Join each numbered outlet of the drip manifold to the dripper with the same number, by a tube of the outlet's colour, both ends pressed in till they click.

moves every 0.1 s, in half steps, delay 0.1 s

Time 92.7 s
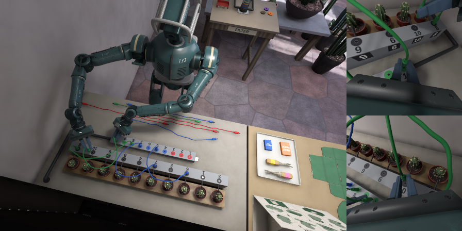C560 R397746335527571435408500461014e383691444 L424757357448571452432500574013e527705390

hold
hold
hold
R503506505497500499500 L498504508
R506512510 L498510515498500501500
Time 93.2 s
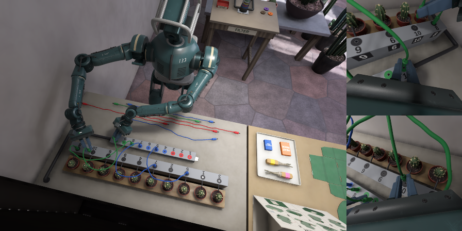C560 R397746335527571435408500461014e383691444 L424757357448571452432500574013e527705390

R502518508 L498516513
R501518502 L500518504
R502518499 L502518499
R500520500 L500520500
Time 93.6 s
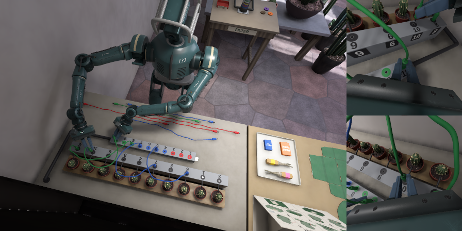C560 R397749337527570434408500461014e383692446 L424760359447570452432500574013e527707391

R498532501503500501500 L500528500501500497500
R498542501505500501500 L501538502504500495500
R499552503509500504500 L504550502507500491500
R499562505512500505500 L504558502510500489500
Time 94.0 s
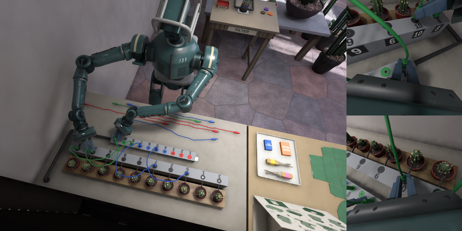C560 R397754337527570434408499462014e384694444 L424764359447570452433500574013e525709393

R496562505 L504560502
L505552504
hold
hold
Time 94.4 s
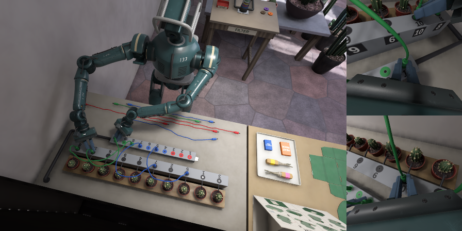C560 R397755337526570434407499462014e384695443 L424765359447570452433500574013e525710393

hold
R498536504507498500500 L504532502506500494500
R498518501502498499500 L503516501503500498500
R498506501502498499500 L500506500502500499500
R500498500 L500498500
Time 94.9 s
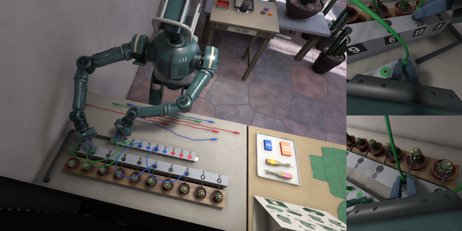C560 R397755337527570434408500462014e383695445 L424765359447570452433500574013e526710392

R500498500500500500500 L500496500
L500496500500500500500
hold
hold
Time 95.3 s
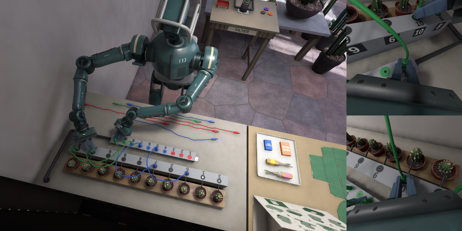C560 R397755336528570434408500461014e383695445 L424765359448571452433500574013e526710392

hold
hold
L500498500500500500500
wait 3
R500498500500500500510 L500500500500500500510
R500498500500500500509 L500500500500500500509
L501500502
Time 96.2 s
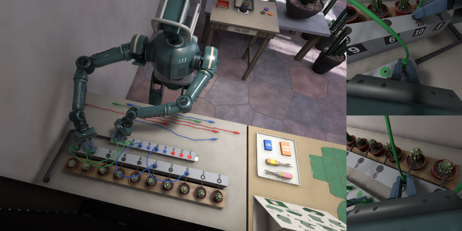C560 R397755336528570434408500461016e383695445 L424765359448571452433500574016e526709392

hold
R497496506 L506494503
R493476520501500502500 L519476512
R497458530503496505500 L538462517500502496500
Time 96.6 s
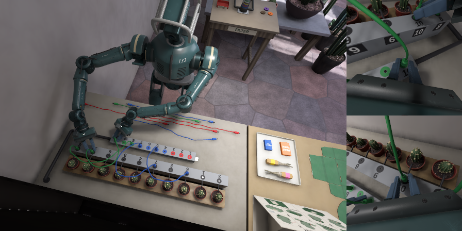C560 R397754337528570434408500461023e383695445 L424764359448571452433500574022e526709392

R508446533511490514500 L566460514505506485500
R517444532519488521500 L588464508510508478500
R519444533521486524500 L603464504513510471500
R523448535522484526500 L610466505514512469500
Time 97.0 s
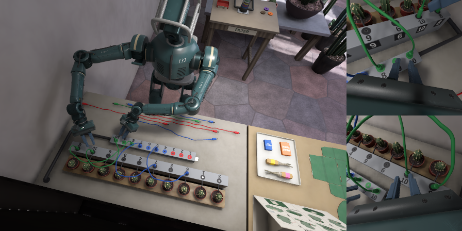C560 R398743343524577441410494456023e381688450 L437756362453577457435503576022e538702385

R528456539522484526500 L612466505513512467500
R533468543522484526500 L614472504515512466500
R538484549525484527500 L616478503515512466500
R543494553525484527500e505488492 L619486504515510466500e565464492
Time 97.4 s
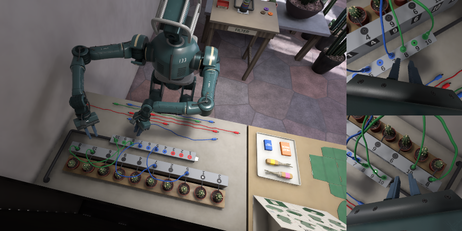C560 R405733353512590458420484442023e382679449 L464748364471591470445510583022e556691379

R545500557522484526500e508474493 L620496503515510466500
R544504558522484526500e511466491 L619506504515512466500
R545506557522484526500e515470482 L619516504515512466500
R544514555524484525500 L620520503515512466500
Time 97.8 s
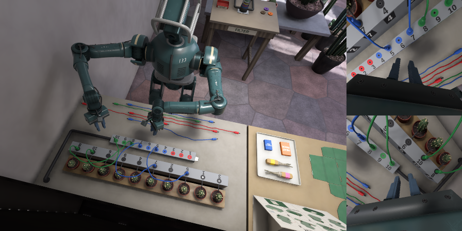C560 R414733366497597474431480430023e385674447 L489748365492598481454514588022e570687378

R540520553522484526500 L620524503515512466500
R538526549522484526500 L619524504515510466500
R536532546522486526500 L619524504515510466500
R534538545522486526500 L618522502514510469500
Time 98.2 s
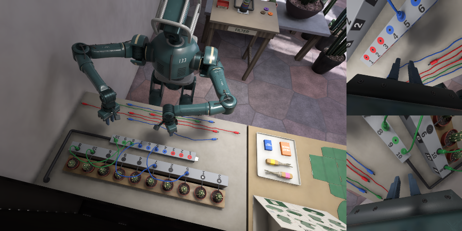C560 R422737376482598487443479421023e387671442 L511752366512599490464514592022e579687379

R533544543522484526500 L618522502514510469500
R533546543524484525500 L617522501513510467500
R533548543522484526500e548500436 L617520501513512467500e541496515
R532548542522484526500 L615520502514512469500e541496515
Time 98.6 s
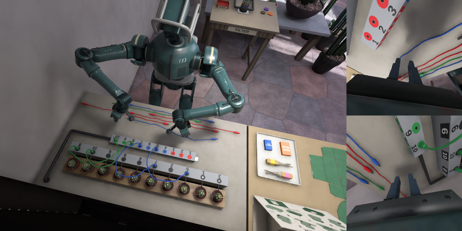C560 R429746386464593500456483412023e394670432 L537756367534594498474511596022e590687382

R532546542522484526500 L615518502514510469500e539500514
R533546541522484526500 L615518502513510467500e542504517
R534544538522484526500 L615518502511510468500e541502518
R530544538522486526500 L608520501512510470500e538506517
